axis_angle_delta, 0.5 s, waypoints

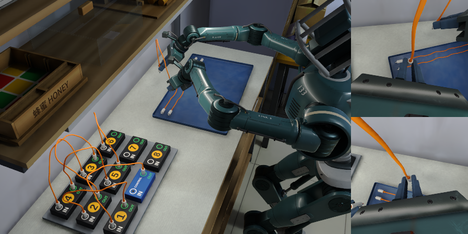R 713 -209 963, 60 20 -77, 34 -94 1, 12. L 623 -73 962, 55 -33 -77, -51 -86 0, 13. Base. Camera 254 1139 1882, 21 -73 -65, -96 -28 0

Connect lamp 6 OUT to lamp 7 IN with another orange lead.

right position: 0.0 -0.1 -0.1; rotation: 0.79 -0.56 0.23 0.1; gripper: 0.0
left position: 0.0 0.0 0.0; rotation: 0.87 0.34 0.37 0.1; gripper: 0.1
base: 0.0 1.9 1.5
